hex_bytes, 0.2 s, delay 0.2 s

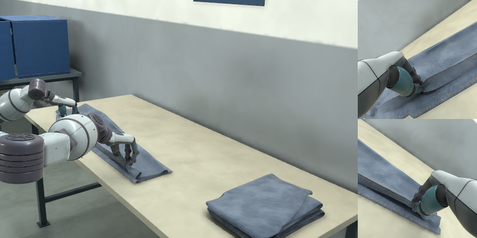R -195 687 1460, 18 98 13, 79 -22 58, 0, tips 22 48 154, 31 65 156, 6 63 153. L -547 688 1939, 17 98 13, -78 21 -58, 0, tips 20 -48 154, 31 -62 155, 6 -63 154. Base. Camera 733, 1 32 95, 100 -3 0

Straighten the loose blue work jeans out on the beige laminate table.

7F57D97DF6FC7EA7FCFFF8008008008008008008008008007F28467DC9058137FCFFF800800800800800800800800800800800800
